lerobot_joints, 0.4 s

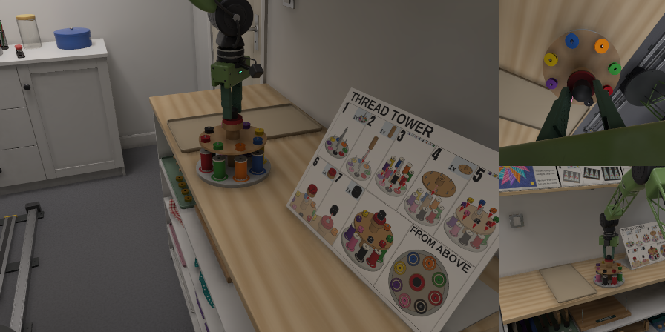R joints 5 37 96 0 46 -135, 875 -73 975, 0 0 -100, -77 -64 0, 38. Torso joints 597. Base. Camera 535 -995 1369, 34 81 -48, 92 -39 0
{"j1.pos": 5.1, "j2.pos": 37.1, "j3.pos": 96.4, "j4.pos": -0.2, "j5.pos": 46.4, "j6.pos": -134.8, "grip.pos": 37, "t1.pos": 597.0, "forward.pos": 0.0, "left.pos": 0.0, "turn_left.pos": 0.0}

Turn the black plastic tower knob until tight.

{"j1.pos": 5.1, "j2.pos": 37.1, "j3.pos": 96.4, "j4.pos": -0.2, "j5.pos": 46.5, "j6.pos": -137.0, "grip.pos": 0, "t1.pos": 597.0, "forward.pos": 0.0, "left.pos": 0.1, "turn_left.pos": 0.0}
